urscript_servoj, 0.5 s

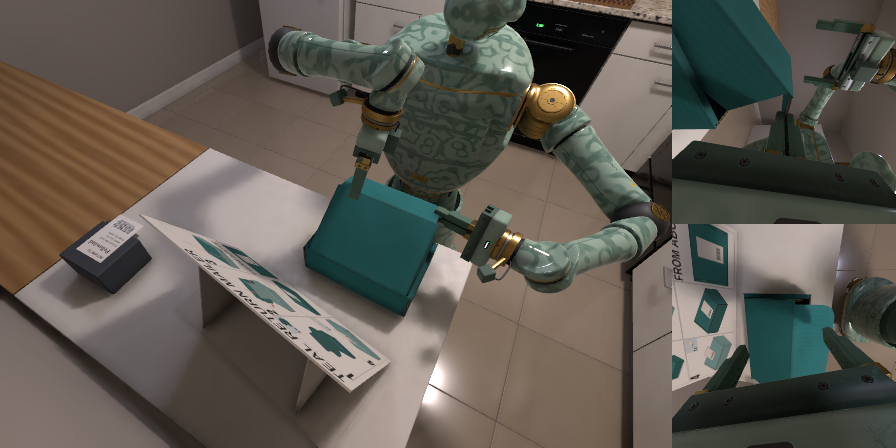R joints 132 13 -87 87 -126 131 103, 542 -43 1017, 16 -12 -98, -96 -23 -13, 103. L joints 75 57 -59 103 -43 72 -27, 499 123 953, -18 -98 -5, -28 1 96, 2. Torso joints 156. Base. Camera 1014 156 1469, -57 -31 -76, -49 87 1
servoj([2.3073, 0.2328, -1.5124, 1.5100, -2.1907, 2.2894, 1.7983]) # right
rq_move(15) # right
servoj([1.3066, 0.9963, -1.0228, 1.7963, -0.7473, 1.2536, -0.4739]) # left
rq_move(251) # left
set_torso([0.156])
set_base([0.000, 0.000, 0.0000])

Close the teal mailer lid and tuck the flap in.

servoj([2.2014, 0.0456, -1.4250, 1.2473, -2.1685, 2.2804, 2.0322]) # right
servoj([1.2793, 0.9907, -1.0015, 1.7971, -0.7903, 1.2519, -0.6174]) # left
rq_move(255) # left
set_base([0.000, 0.000, 0.0004])
